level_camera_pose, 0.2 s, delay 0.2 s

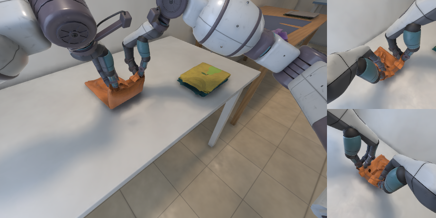R -93 282 471, -3 99 -16, -88 5 48, 1, tips 22 50 151, 27 71 154, 5 71 153. L -169 278 396, 16 99 3, 49 -5 -87, 0, tips 22 -52 152, 33 -68 154, 5 -67 153. Base. Head -30 46. Camera 1221, 0 72 70, 100 0 0
R477570368497599484412505548001t500500500i500500500m500500500 L458570349516599503549495413000t500500500i500500500m500500500 B500500500 E500500

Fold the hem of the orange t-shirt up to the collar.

R475569369498599483413507548000t504529487i502480491m501492496 L456569350517599502549494413000t503472487i495521491m501508496
